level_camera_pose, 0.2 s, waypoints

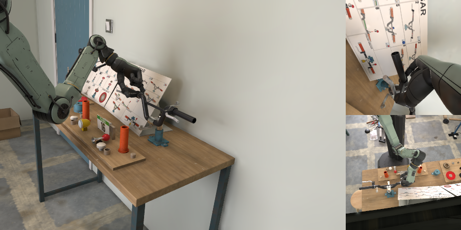R -135 303 1100, 43 73 -53, 75 4 66, 36, tips 20 18 148, 19 92 150, 8 54 75, -13 51 67. Base. Camera 498, 4 33 94, 99 -11 0
R466576525543573447575504566036t500500500i500500500m500500500r500500500 B500500500

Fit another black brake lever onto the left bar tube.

R468576524543573447575504566020t501534492i505468492m500499501r500499501
